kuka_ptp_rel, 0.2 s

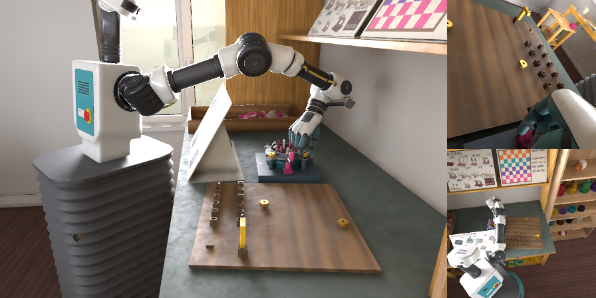R joints -47 135 56 -42 98 -22, 422 -510 93, 0 0 -100, -100 2 0, 21, tips 17 20 125, 15 69 125, 7 44 74, -10 40 66, -21 39 60. Torso joints 237. Base. Camera -451 -1039 477, 65 68 -34, 72 -69 -2

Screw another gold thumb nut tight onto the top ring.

PTP_REL {A1 -7.00, A2 3.98, A3 -10.04, A4 5.33, A5 3.33, A6 -3.65}
GRIP(11.7)
SET_thumb({thumb_x 0.9, thumb_y 1.6, thumb_z -0.6})
SET_base({forward 0.2, left -0.2, turn_left -0.07})
